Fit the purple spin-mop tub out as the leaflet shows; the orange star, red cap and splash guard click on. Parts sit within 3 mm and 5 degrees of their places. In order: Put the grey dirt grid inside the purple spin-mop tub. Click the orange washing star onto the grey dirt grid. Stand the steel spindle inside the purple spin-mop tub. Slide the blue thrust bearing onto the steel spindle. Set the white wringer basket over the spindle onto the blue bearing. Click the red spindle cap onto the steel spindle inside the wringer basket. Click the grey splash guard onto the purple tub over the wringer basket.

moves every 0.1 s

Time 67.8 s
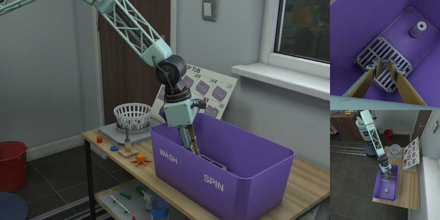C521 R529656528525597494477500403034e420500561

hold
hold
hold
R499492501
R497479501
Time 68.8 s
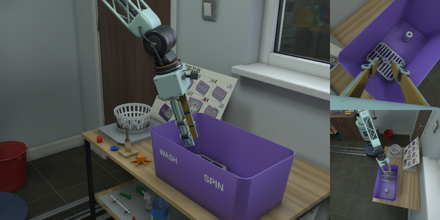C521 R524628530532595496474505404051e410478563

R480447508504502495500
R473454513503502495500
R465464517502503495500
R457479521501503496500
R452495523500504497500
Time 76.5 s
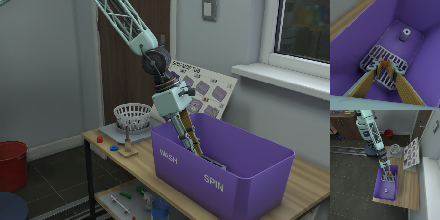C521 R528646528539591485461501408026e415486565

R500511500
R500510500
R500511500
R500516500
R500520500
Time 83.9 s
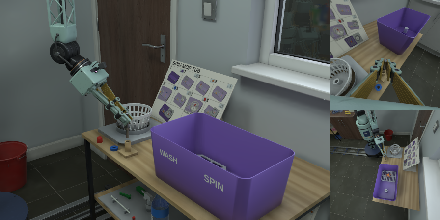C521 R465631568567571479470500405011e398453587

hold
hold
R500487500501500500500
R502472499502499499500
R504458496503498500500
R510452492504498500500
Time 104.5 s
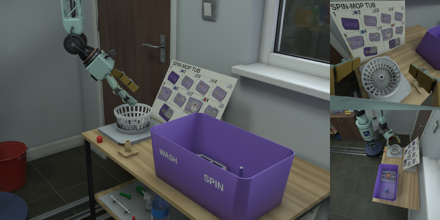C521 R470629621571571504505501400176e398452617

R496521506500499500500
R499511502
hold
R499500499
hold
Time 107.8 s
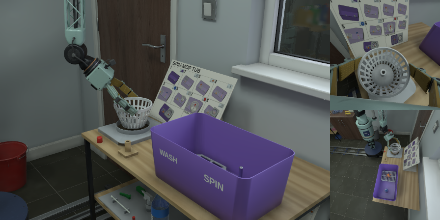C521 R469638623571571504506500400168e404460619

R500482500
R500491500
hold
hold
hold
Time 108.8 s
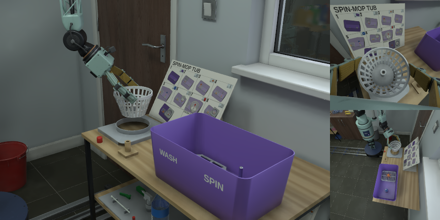C521 R470623621571571502505499400168e393447618

R518456474497503501500
R522460469497504501500
R526468463496504501500
R528472461496504501500
R529477458496504501500
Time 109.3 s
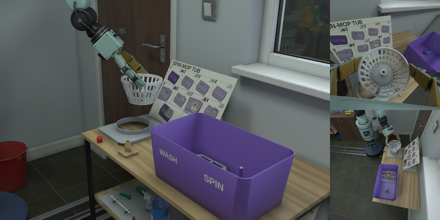C521 R480606607568573495500494400168e379434608

R530482457496504502500
R531485456496504502500
R531488456497503503500
R531490456498502503500
R531492455499502503500
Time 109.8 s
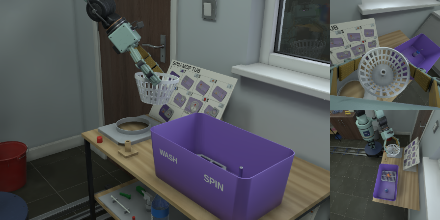C521 R498597582563577488496489401168e379434598

R532494454499501502500
R532495454500501502500
R532496454500500501500
R532497455501499501500
R534497456501499500500
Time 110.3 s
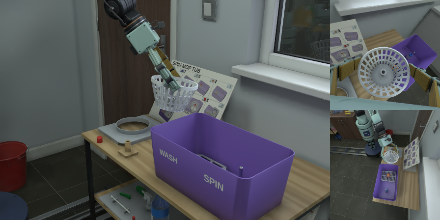C521 R515594558558581490497490401168e385441584

R534498456502499499500
R534498457502498498500
R535498456502498497500
R535500456502498496500
R535500456503498495500
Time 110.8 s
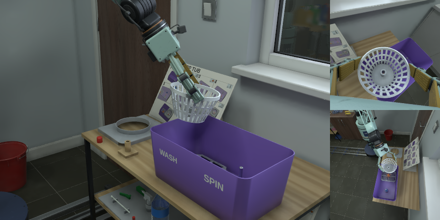C521 R532595534558582495500494400168e394454568

R535500456502498494500
R534502456502498493500
R534504456502498492500
R534506455502499492500
R534509456501499492500
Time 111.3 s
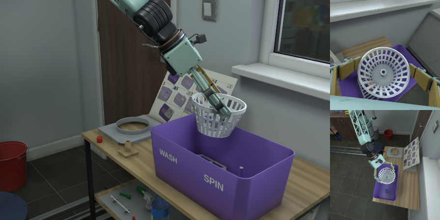C521 R548596511563578502504499400168e402472551

R533513458501500491500
R531519460500500491500
R527524465500500492500
R520526476
R512524487
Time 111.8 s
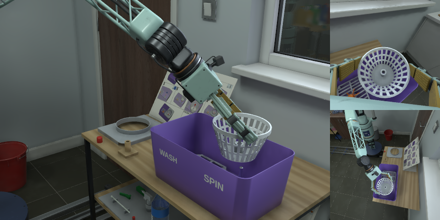C521 R562607492569572504506500400168e409496538

R505519495
R502514499
R500508501
R500503501
hold
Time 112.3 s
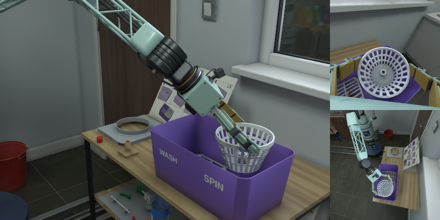C521 R564613490571570503505500400168e411500537

hold
R499505501
R499509500
R500512500
R500512500
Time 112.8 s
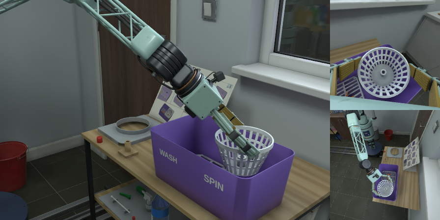C521 R564616490571571503505500400168e411502536

R500512500
R500515500
R500519500
R500520500
R500516500
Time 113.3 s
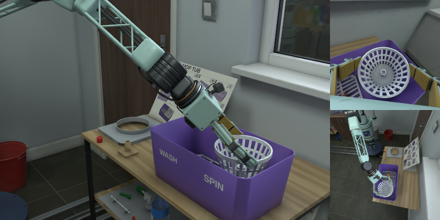C521 R564624490571571503505500400168e413507536

R499512500
R499507500
hold
hold
hold
hold
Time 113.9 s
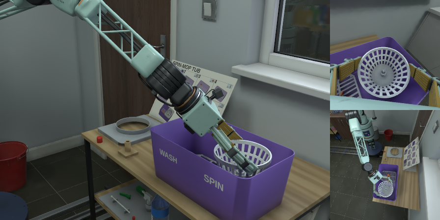C521 R564628490571571503505500400168e413509535

R500500500500500500510
hold
hold
hold
R500495501
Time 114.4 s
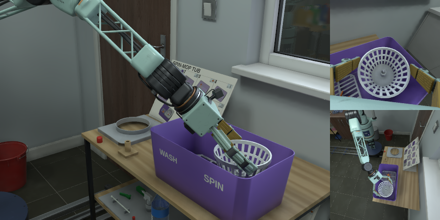C521 R564628490571571503505500400176e413509535

R499482502
R494469505
R484460511500500502500
R474460518500499504500
R464467526500499507500
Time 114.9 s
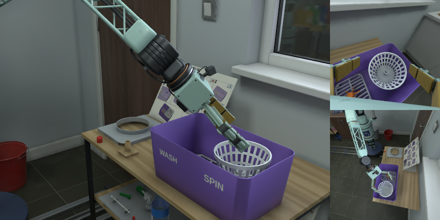C521 R556611496570572503505499400176e408493539

R458479530500499509500
R456488533499499510500
R454493534499500510460
R453497534499500511460
R453500534499500511460
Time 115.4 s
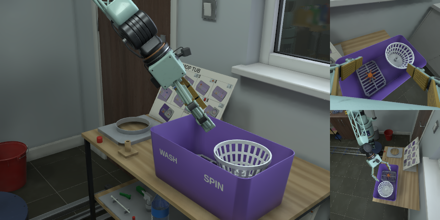C521 R533605512560580500504497400156e398468550

R454503534498500510460
R454505535498500510460
R454506535497501509460
R453508534497501509460
R454509535497501507460
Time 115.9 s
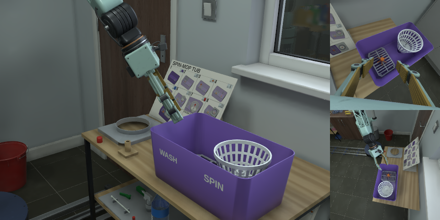C521 R509608529551586493502491400084e390452563

R455510533496502506460
R454511534496501505465
R454511534497501504500
R455513531498501502500
R456514530498500501500
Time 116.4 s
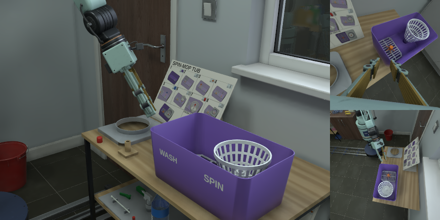C521 R487612547548587485500484401042e384441576

R454515530499499500500
R452517530500499500500
R454515532501499500500
R456515534501498500500
R457516532503497500500
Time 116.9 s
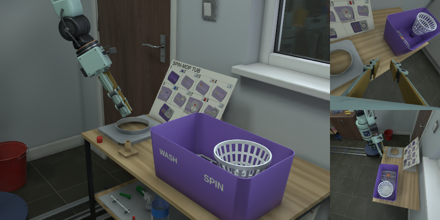C521 R463620563551585486502483402042e380437583

R457518533504497500500
R458518533505497500500
R459521533505496501500
R460523532506495502500
R461526532507495502500
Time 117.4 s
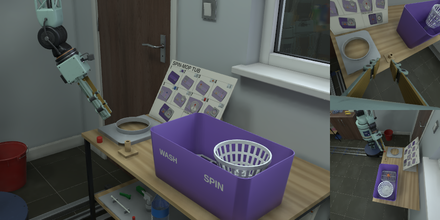C521 R441629580553585495508490401042e384440586

R464531531507495502500
R470535529507495503500
R480535522506496503500
R488531514505497502500
R496525507504498502500
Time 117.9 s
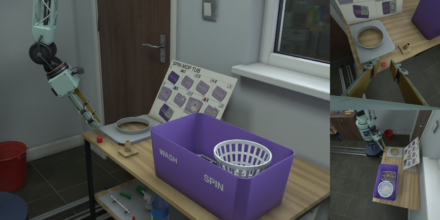C521 R429646591550586505513498401042e398454585

R500517503
R501508500
R501503500
hold
hold
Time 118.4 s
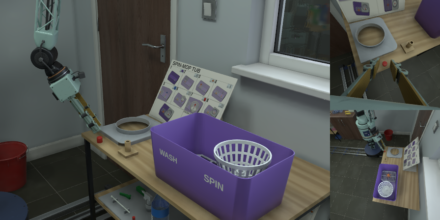C521 R430649592549587507514500401042e401458584

R502510500
R505519500
R507525501
R506521501
R505517501
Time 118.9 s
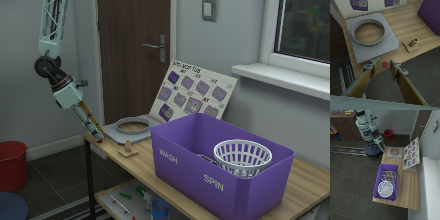C521 R432659592549587507514500401042e408467583

R503513500
R501506500
R500502500
hold
R500500500500500500460
R500500500500499500460
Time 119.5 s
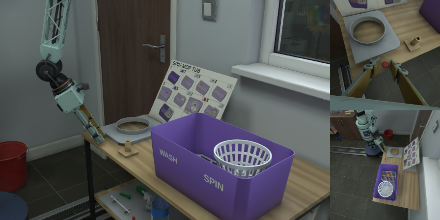C521 R433661592549587507514500401042e411471583

R500500500500500500460
R500500500500500500464
hold
hold
R500498500
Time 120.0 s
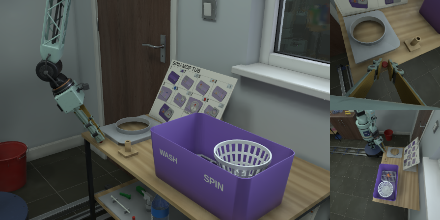C521 R433661592549587507515500401022e411471583

R500489500
R500479500
R500475500
R500479500
R500488500
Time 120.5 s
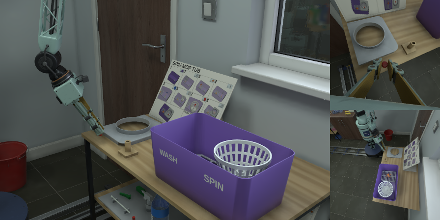C521 R433653592549587507515500401022e404461584

hold
hold
hold
R501486499500501500500
R504472498499502500500
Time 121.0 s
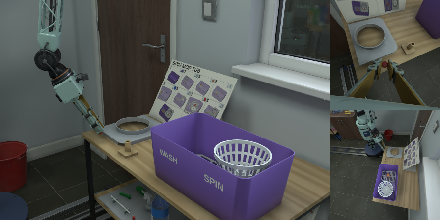C521 R433650592549587507514500401022e402459584

R509458494498503500500
R517454488498504500500
R523455481498504501500
R529459476498505500500
R535467472497506499500
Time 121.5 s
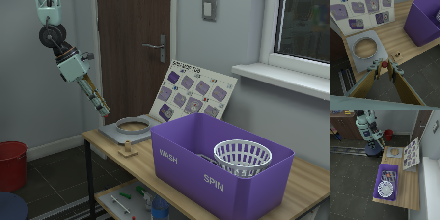C521 R442627585549587502508498400022e382437587

R538471470497506499500
R540476469497506499500
R541479468498506499500
R543483467498506498500
R543486466498506498500
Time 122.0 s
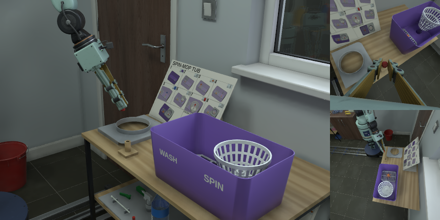C521 R463615568549587494498495400022e376433584

R544489466498506498500
R544490465498507498500
R544491464499507499500
R544492464499506498500
R544494464500505498500
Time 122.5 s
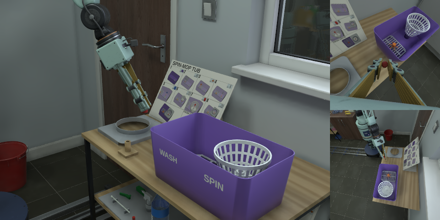C521 R486610551547587487486493401022e381439579

R544496462500505498500
R544497461500505498500
R544497461500505497500
R544499462500505497500
R543500462499505498500
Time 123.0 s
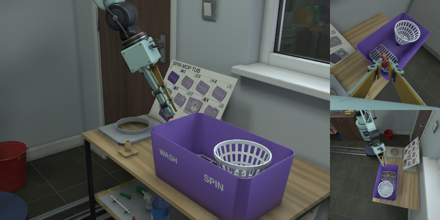C521 R507608534546588485478495402022e391450570

R544501462499505498500
R544502463500505497500
R545503464500505497500
R544505464500505497500
R544507464499505497500
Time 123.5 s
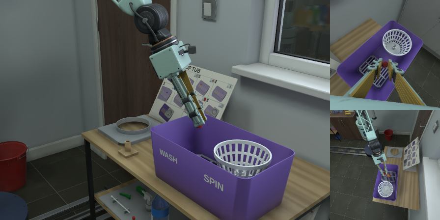C521 R532608514544588483469497405022e402468561

R544510464499504496500
R544514466500503496500
R543517466500503496500
R540523468499503496500
R535529472499503496500
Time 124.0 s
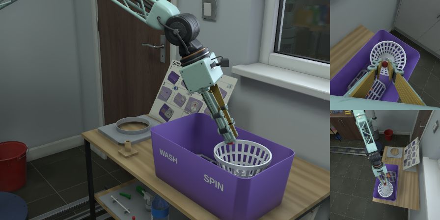C521 R553614496543589483464499407022e415496552

R525531481
R515529489499501496500
R507521496
R502516499
R500510501
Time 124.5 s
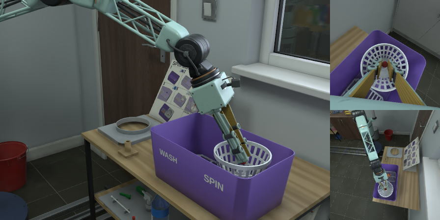C521 R561626490546587481462500408022e420511548

hold
hold
hold
hold
hold
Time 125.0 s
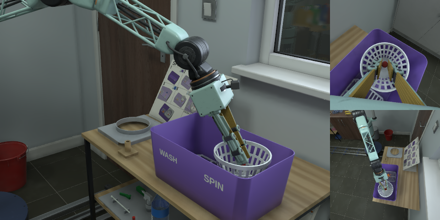C521 R561627491546587481462500408022e420511548

R500504500
R499508500501500500500
R500511500
R500510500
R500510500
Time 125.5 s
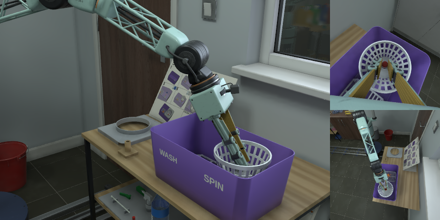C521 R561631491546587482462501408022e421513548

R499511500
R500515500
R500511500
R500511500
R500510500
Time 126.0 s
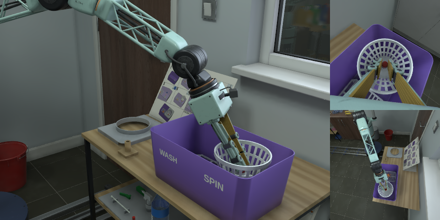C521 R561633490547586482462501408022e421514547

R500508500
R500504500
R500500500
R500496500
R500495501
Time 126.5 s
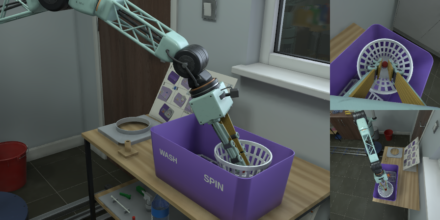C521 R561633490546587482462501408022e421514547

hold
hold
hold
R499499500
R499500500
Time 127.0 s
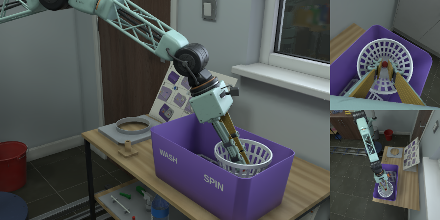C521 R561632490546587482462501408022e421514548

R499502500
R500504500500500500516
hold
hold
hold
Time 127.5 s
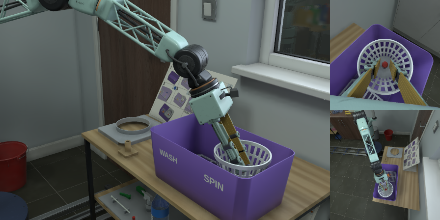C521 R561633490546587481462501408038e421514548

R498496501
R495484503
R490468506
R484457512500499499500
R478455519
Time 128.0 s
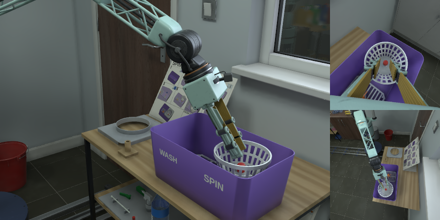C521 R556620494548585481463501407038e417501550

R474460528501499499500
R471469535501498499500
R468479540501498499500
R467487544501498500540
R467496546501498500540
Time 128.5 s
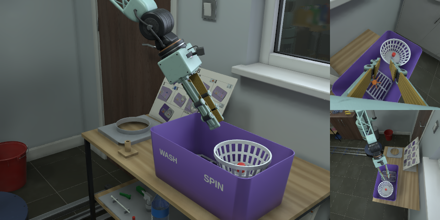C521 R540607514554583482465503406038e404471560

R468502547501498500540
R468506547501498500540
R470509547501498500540
R470511548501497500540
R469510547500497499540
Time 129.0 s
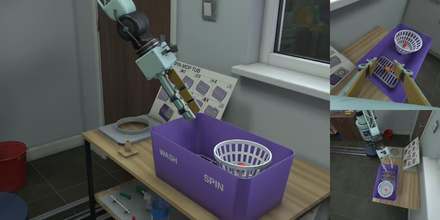C521 R523610538558580484469503405071e397457572

R469511547500498499540
R469512547500498500540
R470512547500499500540
R470511547499499499540
R470513547499498499540
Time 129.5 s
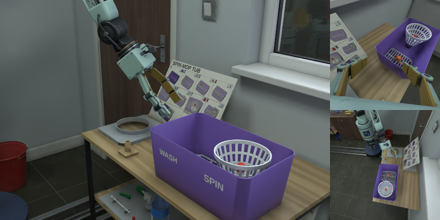C521 R506615562562577483471502404143e394450585

R470514547499498499536
R470514546499499500500
R470514547499499500500
R470515546499499499500
R470517546499499499500
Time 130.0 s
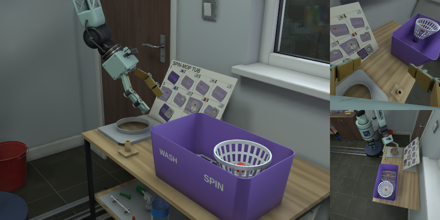C521 R490623586565574482473501404172e395448601

R471518545499498499500
R471519545499498499500
R471522544500499499500
R472525544500499499500
R473528541500498499500
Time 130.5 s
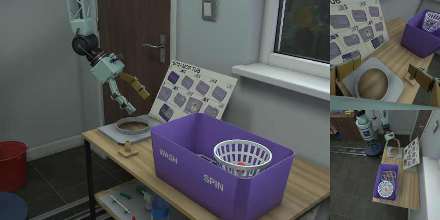C521 R475633609567572483475501403172e400455620

R476530537500498499500
R482530528500499499500
R488528519
R494522510500500500500
R498515504
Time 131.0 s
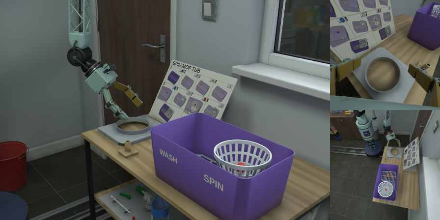C521 R467647620569571483476500403172e408468634

hold
R500501500500499500500
hold
hold
R500511500
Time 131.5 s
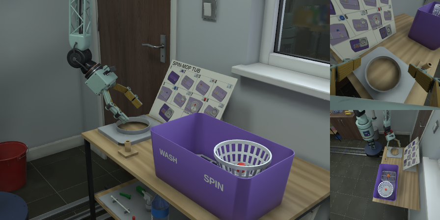C521 R467648621569571483476500403172e409470635

R500521501
R501526501
R500522501
R499518500
R499514500
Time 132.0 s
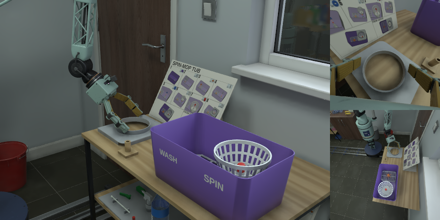C521 R467659621569571483476500403172e415481636

R499507500
hold
hold
R500499500500500500460
R500500500500500500460
R500500500500500500460
